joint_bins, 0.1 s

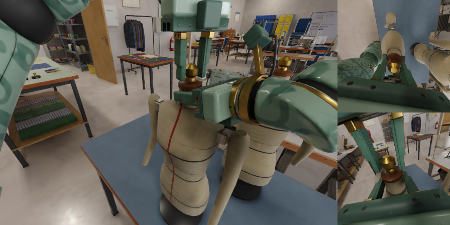R joints 109 18 -76 114 -144 52 40, 478 151 447, 44 86 -26, 89 -45 0, 47. L joints 147 27 -98 80 -106 139 58, 477 149 494, 0 0 -100, 82 -57 0, 39. Torso joints 236. Base. Head 29 30. Camera 190 44 575, 76 42 -50, 48 -88 0

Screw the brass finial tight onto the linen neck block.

128 128 128 128 128 128 128 87 126 128 131 128 124 131 170 89 128 128 128 128 128 128
